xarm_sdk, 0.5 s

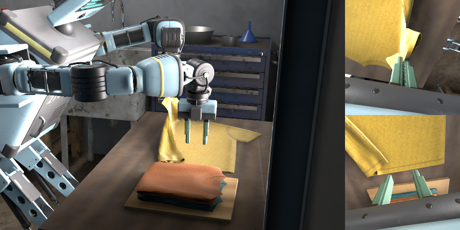R 648 -178 91, 0 0 -100, 100 9 0, 41. L 492 110 142, 0 1 -100, -100 -3 0, 2. Base. Camera 863 -1347 575, -23 92 -32, 97 24 1
right.set_servo_cartesian([648.4, -177.8, 91.5, 180.0, 0.1, 95.0])
right.set_gripper_position(313)
left.set_servo_cartesian([492.4, 110.4, 142.4, 179.9, 0.3, -88.1])
left.set_gripper_position(19)
base.move(0.0, 0.0, 0.0)

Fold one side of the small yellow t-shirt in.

left.set_servo_cartesian([508.7, 111.6, 127.3, 180.4, 0.3, -92.4])
left.set_gripper_position(5)
